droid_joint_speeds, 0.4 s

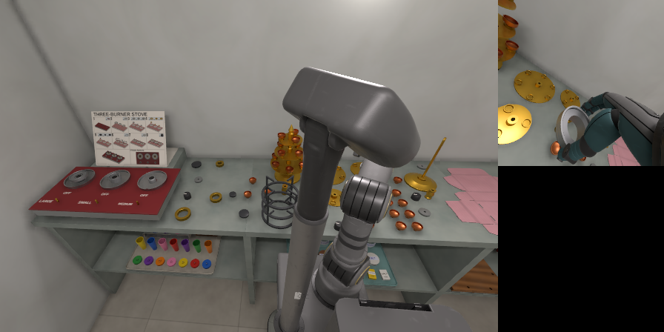R joints 48 -10 18 112 12 37 -14, 439 -174 1104, 6 -2 -100, 92 -38 7, 64, tips 13 1 105, 18 77 106, 3 78 105. Torso joints 533. Base. Camera -297 222 1678, 78 10 -61, 9 -100 -4

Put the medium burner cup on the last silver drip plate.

[0.00, 0.00, 0.00, 0.00, 0.00, 0.00, 0.00, 0.39, 0.000, 0.000, 0.000, 0.000, 0.000, 0.000, 0.000, 0.000, 0.000, 0.000, -0.002, 0.282, 0.003]
